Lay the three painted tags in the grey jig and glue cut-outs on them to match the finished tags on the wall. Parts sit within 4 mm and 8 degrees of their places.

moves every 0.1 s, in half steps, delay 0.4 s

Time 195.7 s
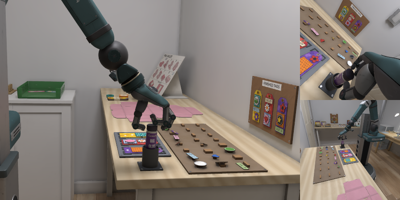C510 R501556475500600500599500516027t516518606i516576608m506543574e416437457

R537472499501502498500t500502500i500498500
R565492497t501500500i500501500
R587508496499504497500t501500500
R596518496500504496500t500499500i500501500
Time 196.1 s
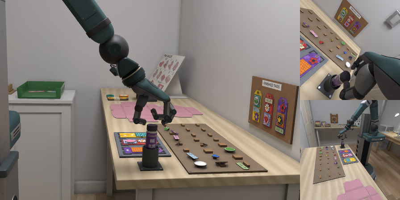C510 R502551475500600500599500516025t516519606i516574607m506543574e413436457

R596526494500504494500
R596532494500504494500
R598536494500504494500
R596538496500504494500
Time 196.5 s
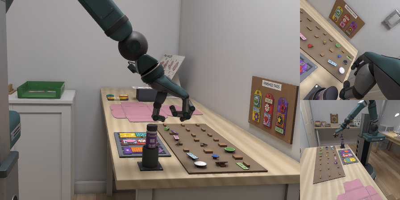C510 R517550475502600500599498514024t517519606i516575607m506543574e420439457

R596540496501504492500
R594540495
R595540493500502494500
R595538493500502494500
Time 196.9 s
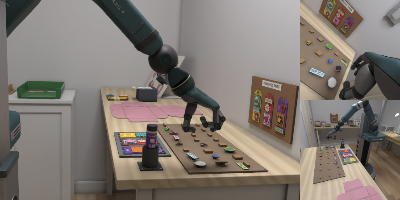C510 R538557474505600501599495512025t516519606i516575607m506543574e437449458

R591536496500502494500
R582534497500502494500
R563528496500502494500
R544518497
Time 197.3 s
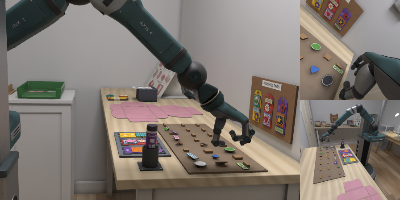C510 R559566473508600501599492510025t516519606i516575607m506543574e453463459

R524508498
hold
hold
hold
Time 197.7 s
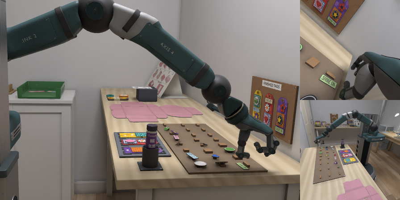C510 R575573472511599501599489509025t516519606i516575607m506543574e464479459

R496500518501498498500
R490500537500494500500
R484500558500492500500
R480500569500490500500
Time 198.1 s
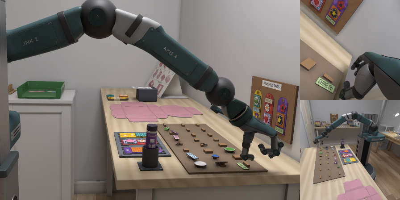C510 R577573472512599501599488509025t516519606i516575607m506543574e465482459

R481500561500490500500
R487498546500492500500
R494500528
hold
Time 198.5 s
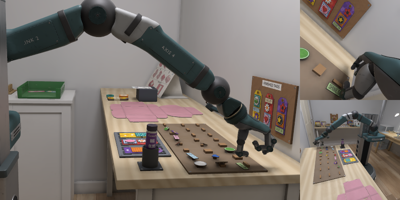C510 R575573481512599502598488513025t516519606i516575607m506543574e464481462

R499500502
hold
R501498498
R504500482500502500500
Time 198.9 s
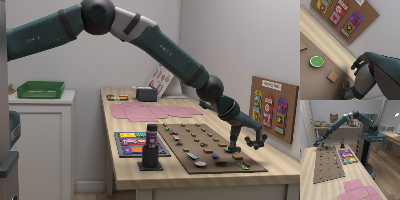C510 R572573490512599502598488518025t516519606i516575607m506543574e463480466

R510500463500506500500
R515500444500510500500
R517500432500510500500
R517500438500510500500
R513500454500508500500
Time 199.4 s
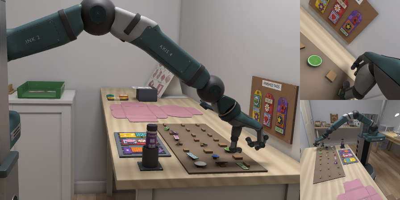C510 R573573487512599502598488517025t516519606i516575607m506543574e463480466

R505500474
hold
hold
R501500498
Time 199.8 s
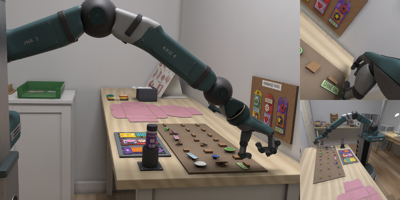C510 R577573474512599501599488509025t516519606i516575607m506543574e465482460

R499500502
R496500518500498500500
R491498535500494500500
R485500556500492500500
R480500569500490500500
